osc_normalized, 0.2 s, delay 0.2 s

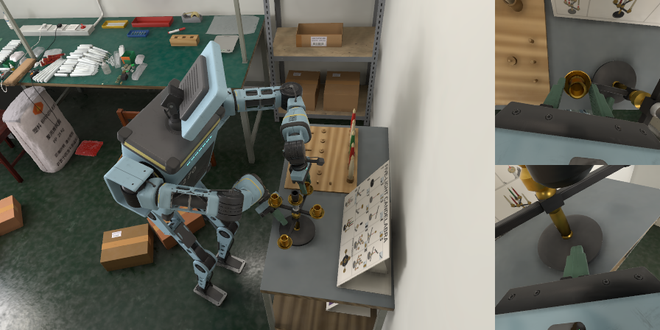R 462 48 32, 81 -24 -53, -29 -96 -1, 0. L 503 183 139, 20 2 -98, 12 -99 0, 46. Base. Camera 950 -772 1445, -41 54 -73, 86 49 -12

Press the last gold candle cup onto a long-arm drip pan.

[-0.036, 0.020, 0.107, -0.006, -0.040, -0.001, 1.00, -0.015, 0.000, 0.066, 0.000, 0.000, 0.000, 0.17, 0.000, 0.000, 0.000]
